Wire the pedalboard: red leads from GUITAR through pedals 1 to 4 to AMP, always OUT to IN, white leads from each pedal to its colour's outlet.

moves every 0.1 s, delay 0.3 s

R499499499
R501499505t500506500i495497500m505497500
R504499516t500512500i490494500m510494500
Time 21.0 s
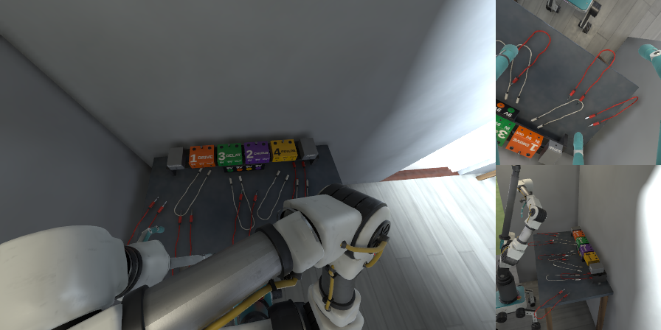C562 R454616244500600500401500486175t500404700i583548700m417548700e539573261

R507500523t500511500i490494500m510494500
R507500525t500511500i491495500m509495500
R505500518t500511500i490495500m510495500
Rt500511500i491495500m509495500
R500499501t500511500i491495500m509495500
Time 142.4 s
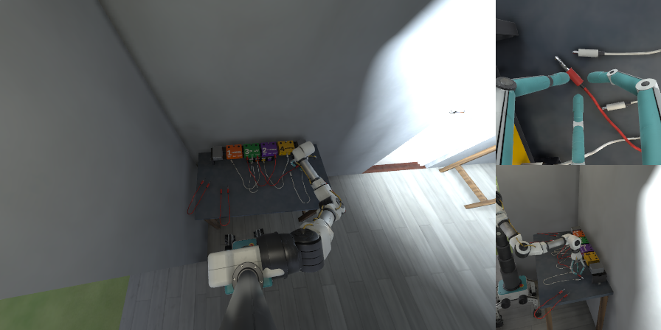C562 R593786400509599512441514421030t500479699i518511700m482510699e602712300

R488502490522503481500t500509497i489493496m511494496
R486503489525504480500t500497502i505503502m495503502
R485503490527503479500
R486504491526503480500t500495502
R487504492524502482500
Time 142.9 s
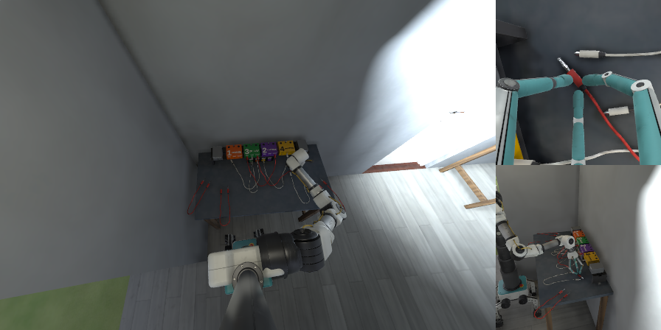C562 R592787399531589535445546431009t500487698i508504697m491505697e603719289

R490503494519502486500
R494501495513501490500
hold
hold
R499499499501500499500
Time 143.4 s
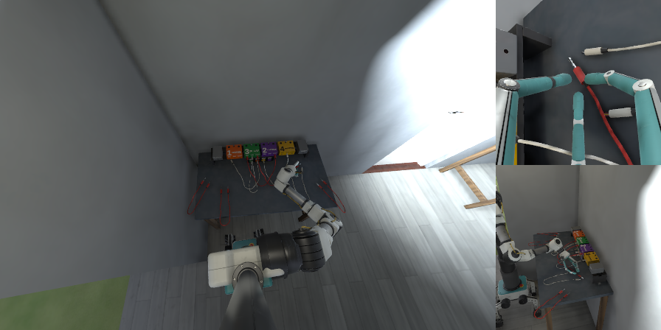C562 R589787397552563558458578453022t500482700i515508699m485509699e599727280

hold
hold
R502507504
R505516507
R505519507
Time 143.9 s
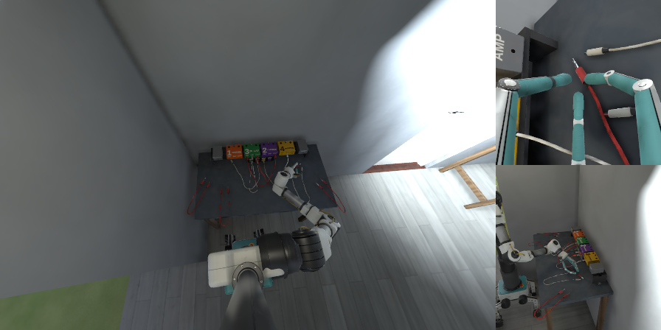C562 R589787397553560560460580455022t500482700i515508699m485509699e598728279

R503516504
R501509501
hold
Ri501503501m499503501
Ri501504501m499504501
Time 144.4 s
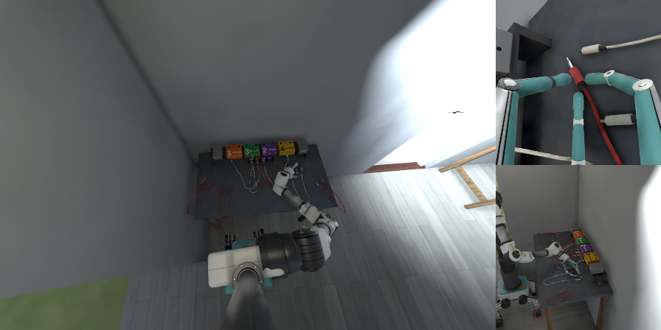C562 R590793400553560560460580455021t500482700i515507699m485507699e596729281

Ri501505501
Ri488496499m514494497
Ri477491491m523490491
hold
Ri483496493m516495493
Ri484499495m515499495
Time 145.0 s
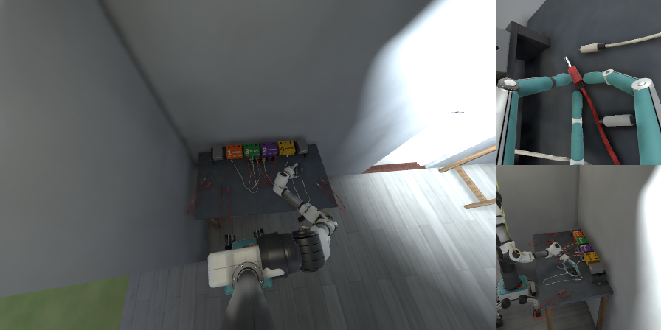C562 R591794400553560559460580455011t500482700i509503698m492503698e596729281

hold
hold
hold
Ri484498494
hold
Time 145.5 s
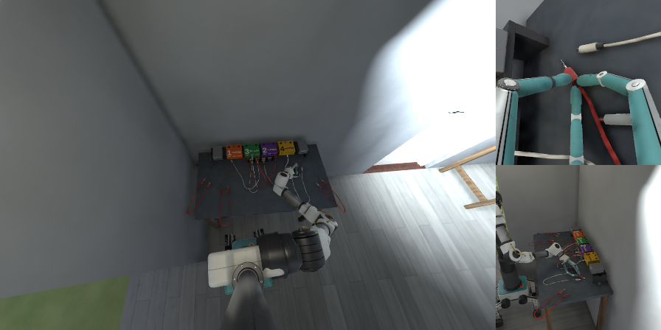C562 R590794400553560559460580455009t500482700i508500697m493500696e596729281

hold
R499484499
R500469498
R500451495
R500442491500499500500
R495439488499495501500
R490443487498490501500
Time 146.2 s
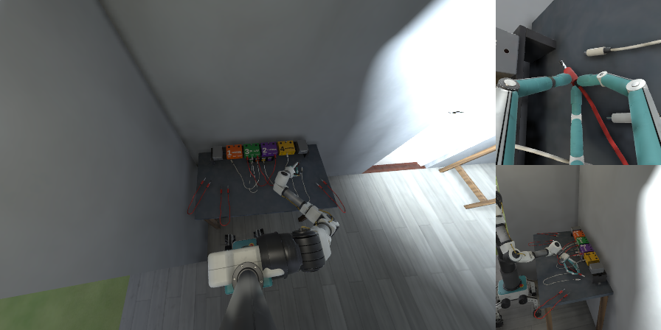C562 R590783399553560560460580455009t500482700i508500697m493500696e599727280

R482459488496481502500e533472487
R475476491496474503500
R470490492497469502500
R469496494500468502500
R468499494503467501500
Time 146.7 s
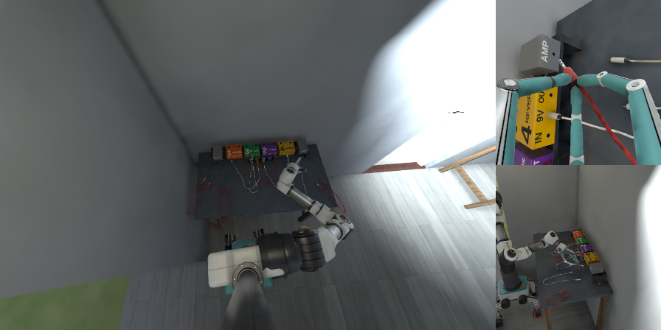C562 R583765395535565568471576443009t500482700i508500697m493500696e612716276

R469501495505468500500
R471507498507471499500
R475514503507475499500
R482520509505483500500
R490519513
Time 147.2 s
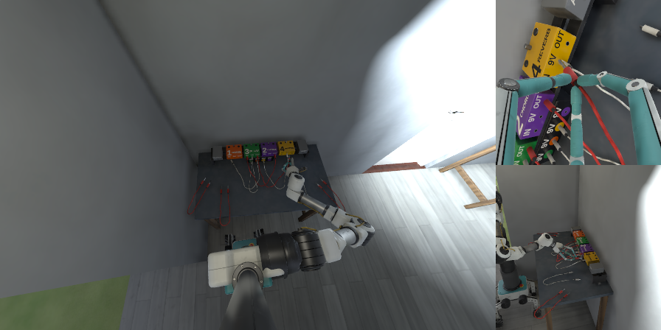C562 R568765395502561579497579439009t500482700i508500697m493500696e623703270

R495513511
hold
hold
hold
R501499502500498500500
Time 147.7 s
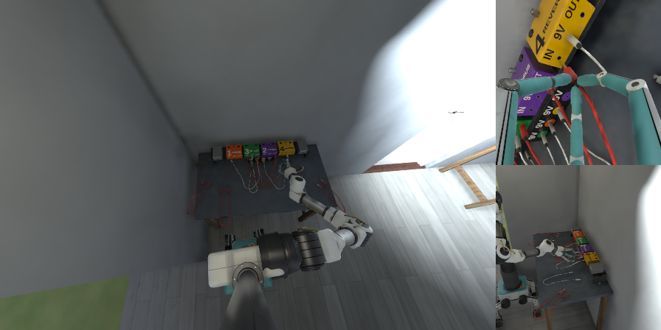C562 R563772399490558581506582443009t500482700i508500697m493500696e621706270

R502500506500497500500
R502500508
R500499508499498500500
R498497508498499499500
R498495508497500499500
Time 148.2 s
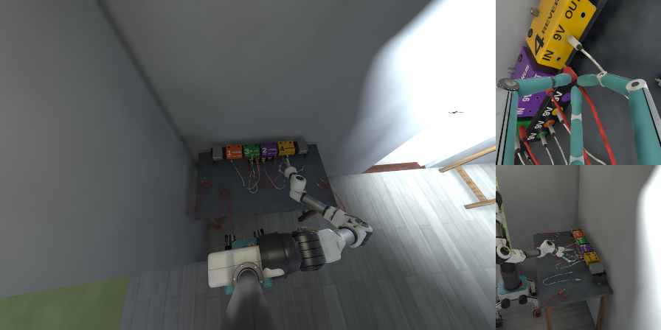C562 R563773401488558581508582443009t500482700i508500697m493500696e621706271

R498496505497500499500
R499497501498500500500
hold
hold
hold
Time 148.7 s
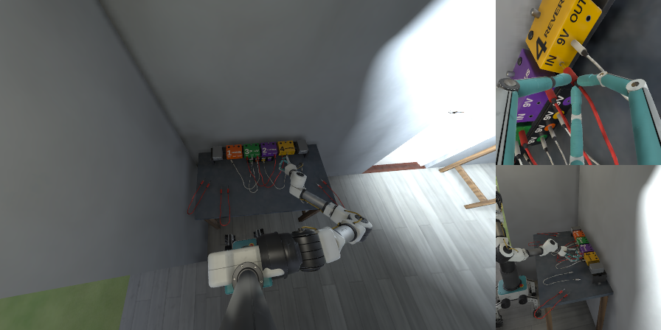C562 R563772404488561579509580440009t500482700i508500697m493500696e621704275

R499499501505500500500
R498499503509500501500
R498501504512500501500
R499500505512500501500
R498500507509500500500
R498497510
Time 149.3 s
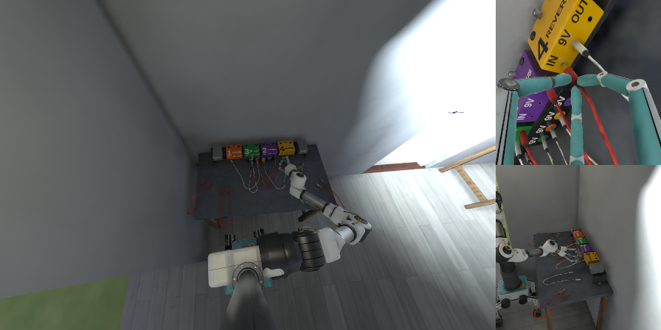C562 R563772405487554583508584447009t500482700i508501697m493501696e619709272

R498496512
R498494514
R498494513i485495494
R499493512
R499494508i485493494m515494494
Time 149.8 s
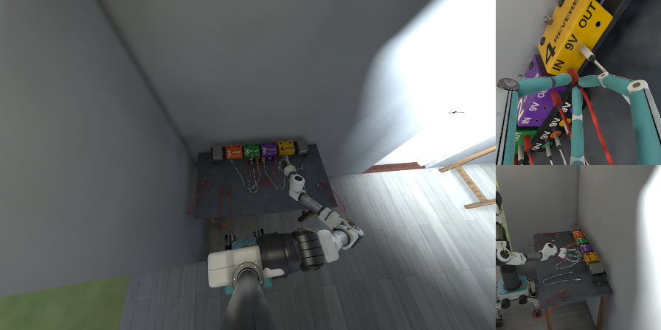C562 R562772409487548587508588453010t500482700i508503697m493502696e615714271

hold
Ri486491494m516493494
hold
hold
R499496504i509504503m491506503
R500496501i511505504m489506504
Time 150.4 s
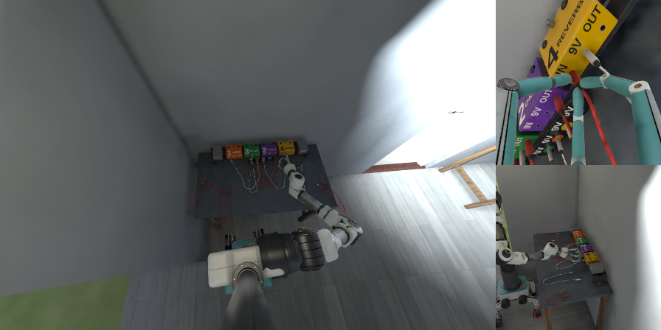C562 R562771411487548587508588453011t500482700i507505697m493504697e615714272

R501496497i512505504m489506504
R502495490i507503502m496502501
R504486483m502499499e512490487
R508479477499500500500e520479486
R516480468495501500500i498499499e529463484
R525486458492502499500i496498499
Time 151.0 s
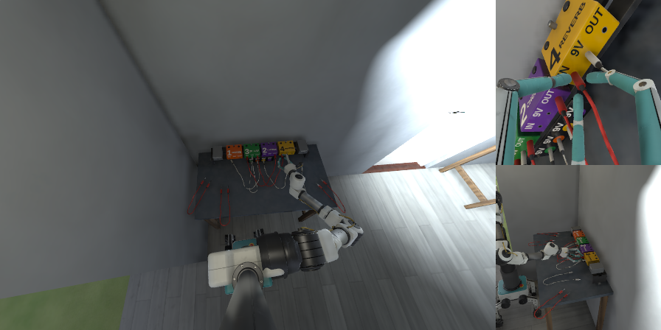C562 R563770409487547587508588453028t500482700i519510701m482510701e617712269

R531493451489502499500i496498499
R532497449489502498500
R528507454490501498500
R523521461491501499500
R515538475494501499500
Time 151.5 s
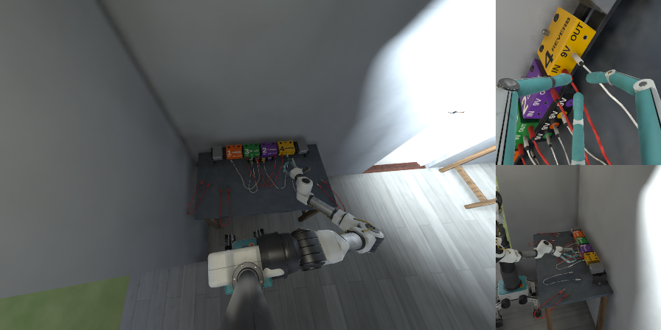C562 R573764392489556582507583444024t500482700i516509700m484509700e631690262

R508548488
R501547496
R498537499
R498521499
hold
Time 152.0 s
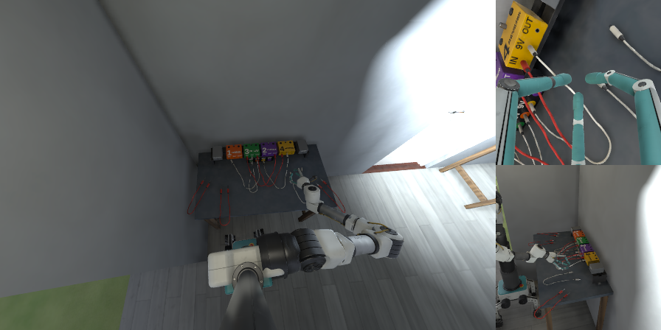C562 R581781379492564576508577436024t500482700i516509700m484509700e631691257

R499501499
hold
hold
R497507504
R496516509500501501500
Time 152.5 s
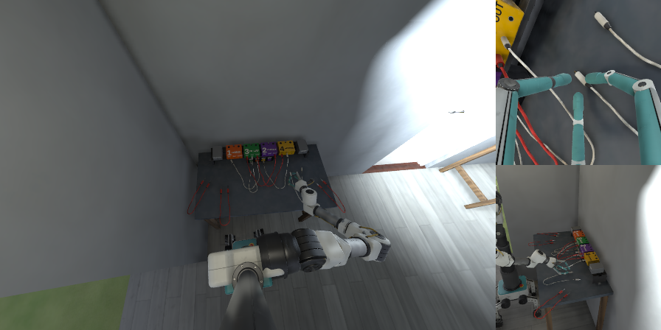C562 R581787379492564576508577436024t500482700i516509700m484509700e628697256

R496520509
R497517505
R498509501
R499504499m501500500
hold
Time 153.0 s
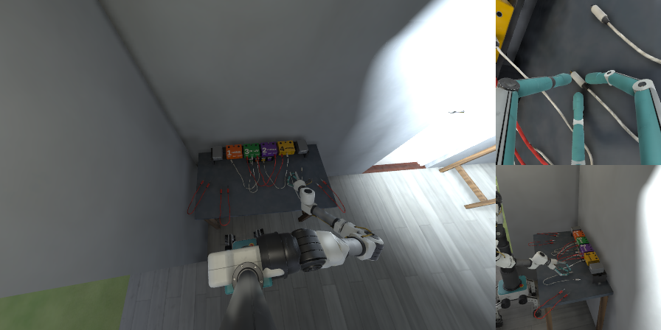C562 R580793382492564576506577436022t500482700i515507699m484507699e625703257

Ri500504501m500503501
Rm500504501
Ri488496499m514494497
Ri479492492m521492492
hold
Ri486497493m513497494
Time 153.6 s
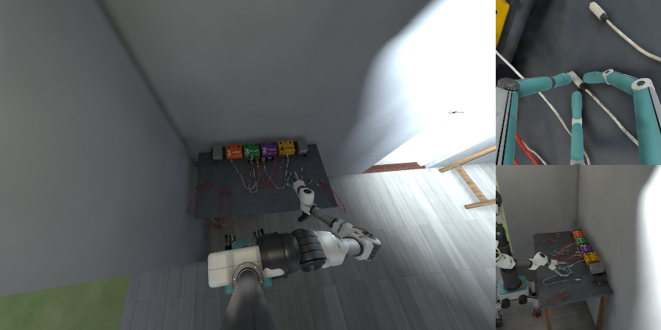C562 R581794382492564576507577436011t500482700i509503699m492503698e624704257

Ri487500496m512500496
hold
hold
Ri487498495
hold
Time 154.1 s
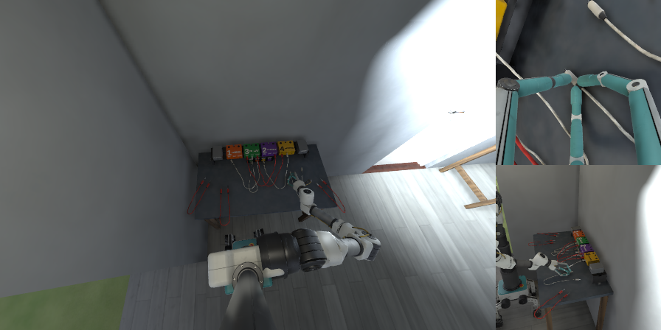C562 R580794382492564576506577436009t500482700i508501697m494501696e624705257

hold
R499483499
R499466499e515472505
R499447500e522455509
R497439500e523447512
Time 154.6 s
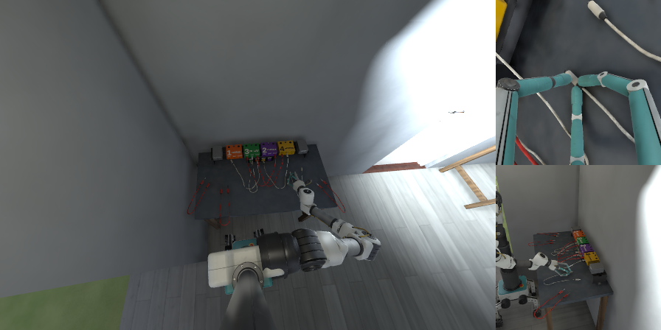C562 R580793382492564576506577436009t500482700i508501697m494501696e625703257

R489438503e519449517
R477445506e511465518
R461462512500501500500e496504517
R447481516
R437494518500501500500
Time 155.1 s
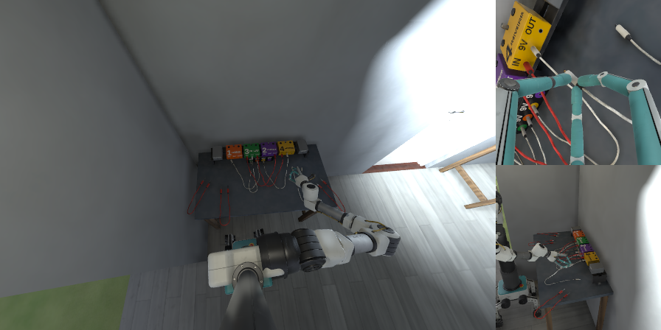C562 R577769383492564576506577436009t500482700i508501697m494501696e633683263

R433498520501501500500
R433498520
R435501520501501500500
R442511518
R451526517
